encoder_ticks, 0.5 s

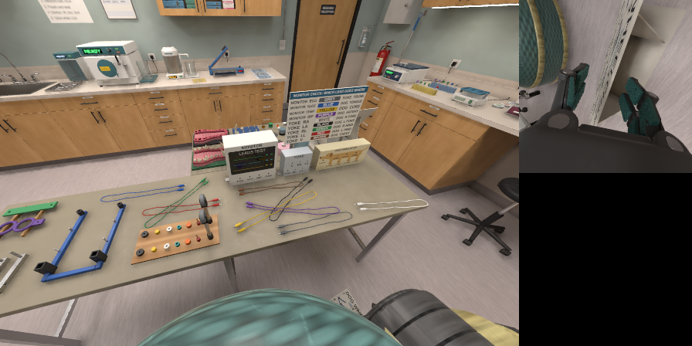R joints 159 126 -41 53 -50 -44 113, 93 -633 244, -3 50 -86, 5 -86 -50, 63. Torso joints 660. Base. Head -16 42. Camera 130 -24 1516, 72 -21 -67, -28 -96 0
3858,3479,1580,2651,1482,1544,3334,63,660,0,0,2048,1865,2525

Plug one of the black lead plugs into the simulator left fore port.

3815,3418,1596,2714,1513,1547,3341,70,660,0,0,2048,1867,2525
